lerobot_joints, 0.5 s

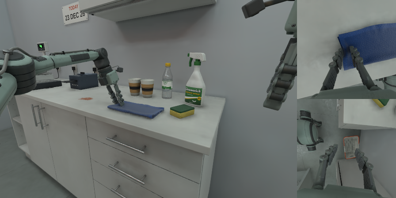R joints 138 24 -99 88 -57 91 -17, 509 -23 172, 23 10 -97, 96 -17 22, 60. L joints -53 127 50 47 123 -82 -11, 662 542 25, 30 -13 -94, 1 -99 14, 24. Torso joints 224. Camera 147 49 232, 82 50 -26, 52 -85 0
{"right_j1.pos": 137.7, "right_j2.pos": 24.3, "right_j3.pos": -99.1, "right_j4.pos": 88.2, "right_j5.pos": -56.6, "right_j6.pos": 91.1, "right_j7.pos": -17.1, "right_grip.pos": 51, "left_j1.pos": -53.4, "left_j2.pos": 126.7, "left_j3.pos": 49.9, "left_j4.pos": 47.4, "left_j5.pos": 122.8, "left_j6.pos": -81.8, "left_j7.pos": -10.6, "left_grip.pos": 20, "t1.pos": 223.7}

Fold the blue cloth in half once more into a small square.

{"right_j1.pos": 137.7, "right_j2.pos": 24.3, "right_j3.pos": -99.1, "right_j4.pos": 88.2, "right_j5.pos": -56.6, "right_j6.pos": 91.1, "right_j7.pos": -17.1, "right_grip.pos": 51, "left_j1.pos": -52.5, "left_j2.pos": 126.5, "left_j3.pos": 49.7, "left_j4.pos": 49.1, "left_j5.pos": 122.5, "left_j6.pos": -81.5, "left_j7.pos": -9.2, "left_grip.pos": 6, "t1.pos": 223.6}
